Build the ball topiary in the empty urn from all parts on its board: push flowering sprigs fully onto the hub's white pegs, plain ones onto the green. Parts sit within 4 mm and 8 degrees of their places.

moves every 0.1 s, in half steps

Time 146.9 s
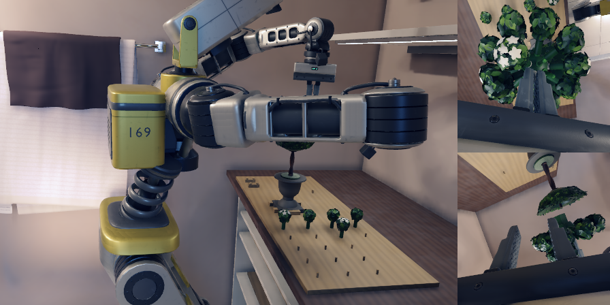C514 R578550500477550583403485482038e560518389 L559535526500600500403500525004e507492574

R543596518477480480500 L500500500500464500500
R543596521475480482500 L500500500500466500500
R544594522475480482500 L500500500500466500500
R543592524475480482500 L500500500500466500500e495488494
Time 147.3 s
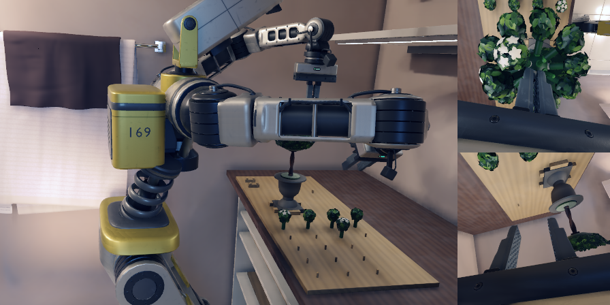C514 R587571504473567569405494468038e567522405 L559535526500600500400500498004e506491573

R541594522477480480500e518518586 L500498500500466500500
R538596522480482483500e512526586 L500498500500466500500
R534596520482484486500e507536585 L500500500500466500500
R519594515489490491500 L500500500500466500500
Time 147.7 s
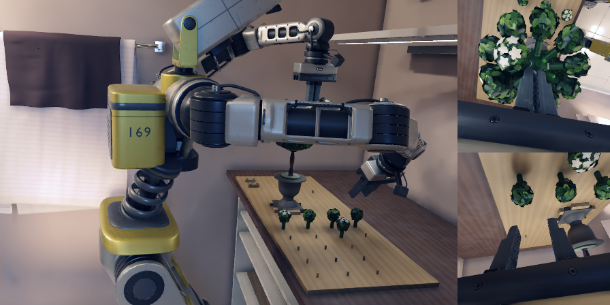C514 R595593509472580553411499455038e570528424 L559535526500600500404500472004e505489572

R505584512495498494500 L500500500500466500500
R497560505 L499498499500466500500
R494536500 L500498500500468500500
R495516497 L500498500500474500500
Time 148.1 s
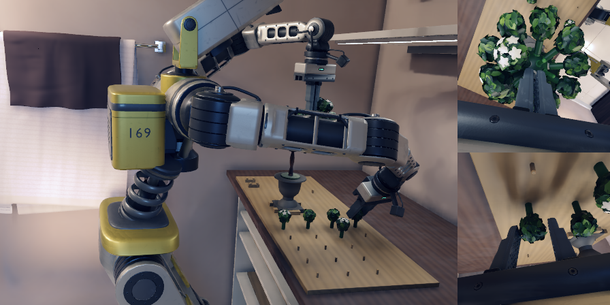C514 R595606510474582551411500454038e569535429 L559535526500600500414500449004e504488572

L500500500500480500500
R500500500
L500500500
L500498500500500500500
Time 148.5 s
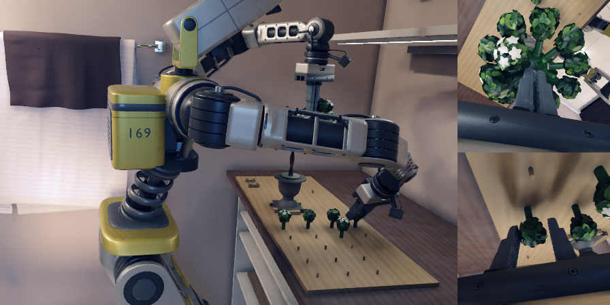C514 R595607510474582551411500454038e569536428 L559535526500600500419500441004e504487572

hold
R500500500500500500497
R500500500500500500496 L500500500
R500500500500500500497
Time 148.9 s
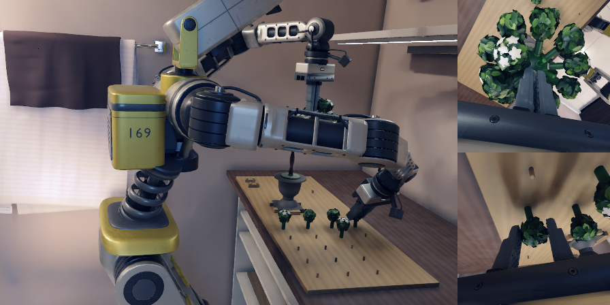C514 R595607510474582551411500454034e569536428 L559535526500600500419500441004e504487572

hold
hold
R503500503
R505498503
R505490503
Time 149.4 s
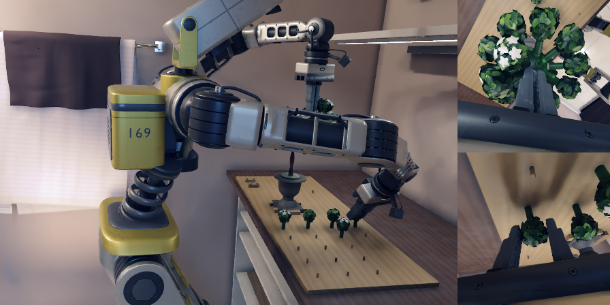C514 R595607510473582550411500454034e569536429 L559535526500600500419500441004e504487572

R504474502
R501444499503500500500
R496418498503502503500
R482402495507510507500
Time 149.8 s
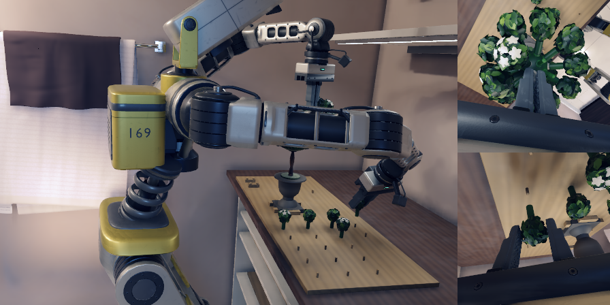C514 R596598510473581552411500454034e570530426 L559535526500600500419500441004e504487572

R469396490511516512500
R461396484516520515500
R457398485518522517500
R454398485519522518500
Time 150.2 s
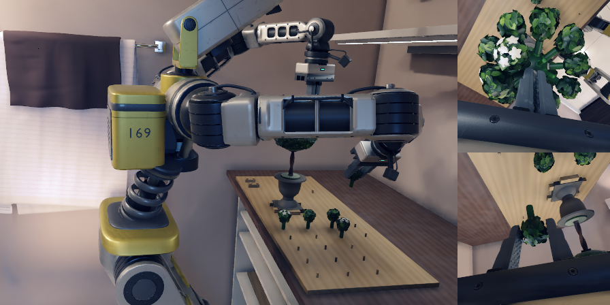C514 R588573508474572564405494468033e568519410 L559535526500600500419500441004e504487572

R454398485519522518500
R456398483517522519500
R456398483517522519500
R457398485519522518500
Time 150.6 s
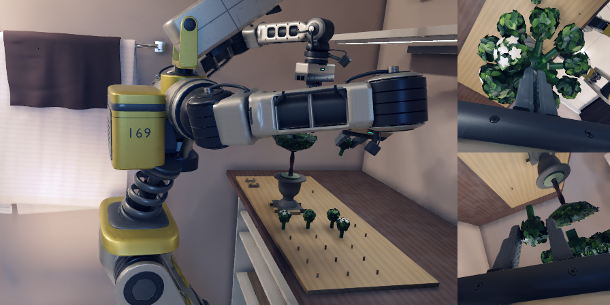C514 R578550504478559577403484484033e562512395 L559535526500600500419500441004e504487572

R457398488519522518500
R456402502518520517500
R456410523513516515500
R462436545508510509500
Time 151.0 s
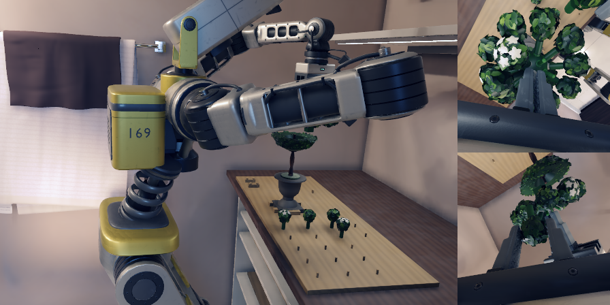C514 R568529505484547587404474496033e556505388 L559535526500600500419500441004e504487572

R473462554
R488484538
hold
R500500500
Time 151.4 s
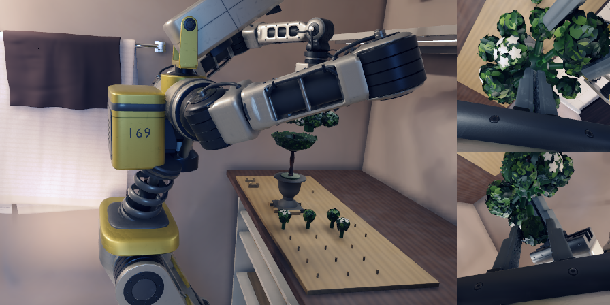C514 R565524512485545588404473497033e557500394 L559535526500600500419500441004e504487572

hold
R499502501501500499496
R498504504511502501509
R498508507520504501500
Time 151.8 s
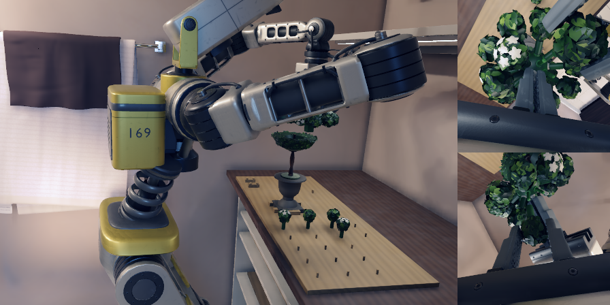C514 R564524513485542589404473497033e558502393 L559535526500600500419500441004e504487572

R500510508524506503500
R497510508523506501500
R497510508514504501500
R497510508
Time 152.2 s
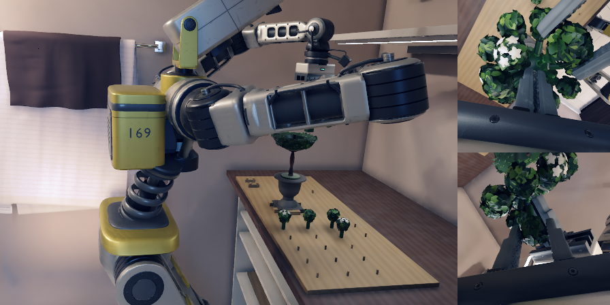C514 R564526514488528595404472496034e559509391 L559535526500600500419500441004e504487572

R497508508
R497508505
R498508504
R498508504
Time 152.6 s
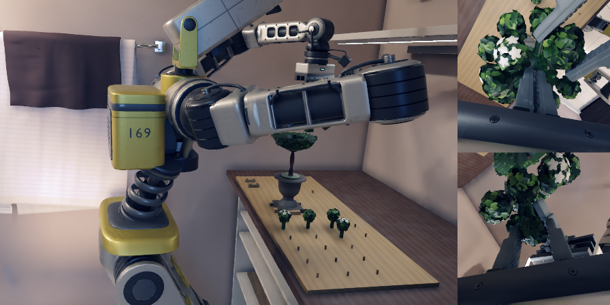C514 R563528516488528595404472496034e560509392 L559535526500600500419500441004e504487572

hold
hold
hold
R498506504
R497512511
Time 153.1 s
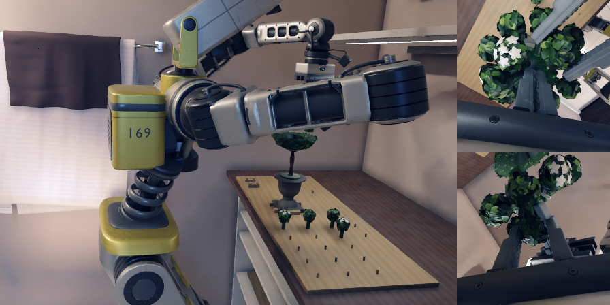C514 R563529517488528595404472496034e560509393 L559535526500600500419500441004e504487572

R497512511
R498510507
R498506504
R499502501
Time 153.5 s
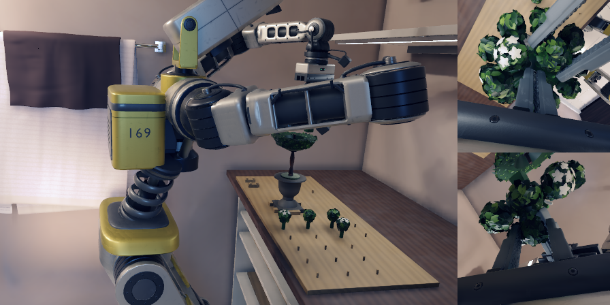C514 R563531518488528595404472496034e561510394 L559535526500600501419500441004e504487572

hold
hold
R500502500500500500510
R499502501500500500503
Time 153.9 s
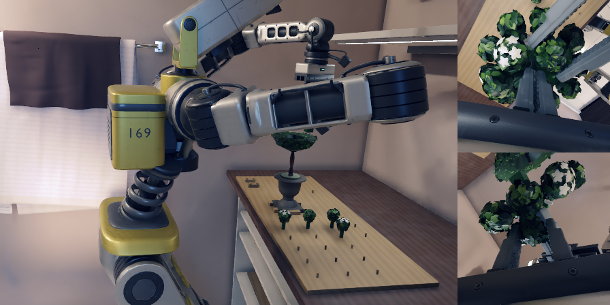C514 R562531518488528595404472496042e561509394 L559535526500600500419500441004e504487572

R504490486
R511470458
R518480436496498498500e473506446
R525514426489494494500e473518446
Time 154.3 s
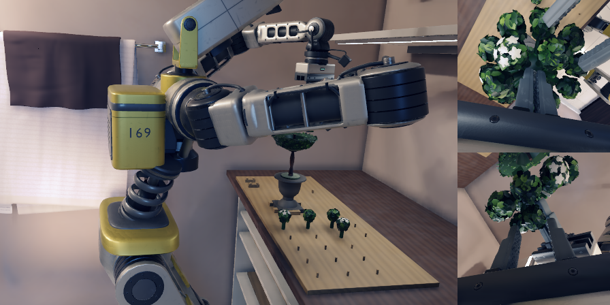C514 R565528510488529595404473496037e557510387 L559535526500600500419500441004e504487572

R529556434482490489500e482526462 L500500500500496500500
R528590451477486486500e495522486 L500500500500488500500
R526608472473486484500e510518508 L500500500500480500500
R523614490471486483500e521510529 L500500500500472500500
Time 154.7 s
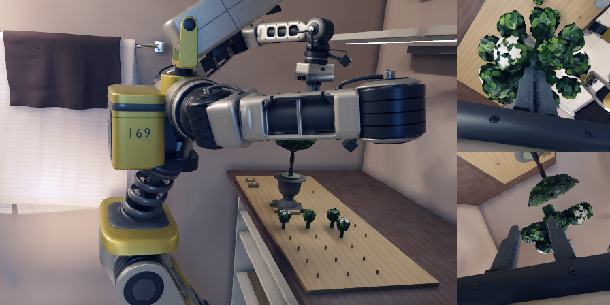C514 R571545499484546587402481491037e556515383 L559535526500600500425500434004e504487571

R521614503470484481500 L500500500500468500500
R520612514470484481500 L500500500500466500500
R519612521470486481500 L500498500500466500500
R519610521470486481500 L500498500500466500500
